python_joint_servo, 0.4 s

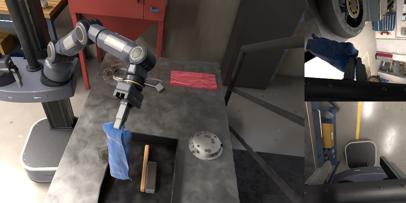R joints -42 30 8 82 -17 84 54, 373 59 245, 0 0 -100, 0 -100 0, 110. L joints 30 38 -11 32 44 72 12, 654 520 324, 78 -33 -53, 42 -36 84, 4. Torso joints 518. Camera 1137 570 903, -71 7 -70, 5 100 4
right.servo_j([-0.736, 0.532, 0.138, 1.430, -0.296, 1.463, 0.937])
right.gripper.move(0.110)
left.servo_j([0.526, 0.668, -0.190, 0.557, 0.761, 1.253, 0.210])
left.gripper.move(0.004)
torso.move(0.518)

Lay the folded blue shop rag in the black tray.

left.servo_j([0.432, 0.735, -0.212, 0.596, 0.779, 0.969, 0.425])
left.gripper.move(0.000)
